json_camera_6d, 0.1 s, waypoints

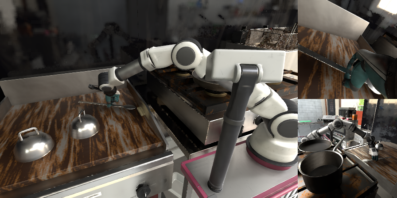R -221 42 945, -13 86 49, 15 -47 87, 6, tips 18 32 106, 19 60 108, 6 45 63, -10 43 56. Camera 497, -1 -89 -46
{"arm": {"position": [-0.221, 0.042, 0.945], "rotation": [-0.980, -0.188, 0.066, 0.148, -0.469, 0.871], "gripper": 0.006, "thumb": [0.018, 0.032, 0.106], "index": [0.019, 0.060, 0.108], "middle": [0.006, 0.045, 0.063], "ring": [-0.010, 0.043, 0.056]}}

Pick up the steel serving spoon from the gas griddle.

{"arm": {"position": [-0.223, 0.007, 0.984], "rotation": [-0.904, -0.381, 0.193, 0.358, -0.429, 0.830], "gripper": 0.000, "thumb": [0.018, 0.040, 0.102], "index": [0.020, 0.051, 0.104], "middle": [0.006, 0.045, 0.063], "ring": [-0.010, 0.042, 0.056]}}
